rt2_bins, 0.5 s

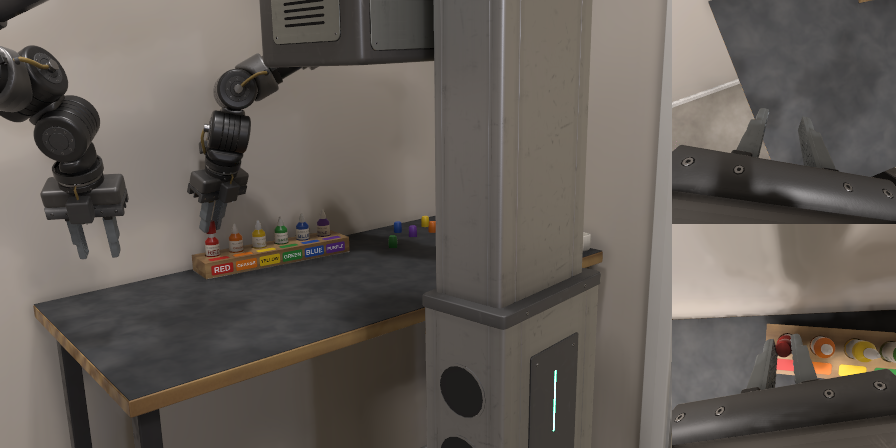R 627 -39 101, 40 2 -91, 6 -100 0, 18. L 450 274 148, 29 -24 -93, -63 -78 0, 38. Base. Camera -593 719 425, 72 -65 -23, -68 -74 -4

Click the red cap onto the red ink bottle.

0 128 128 124 128 128 128 255 128 128 128 128 128 128 167 128 128 128
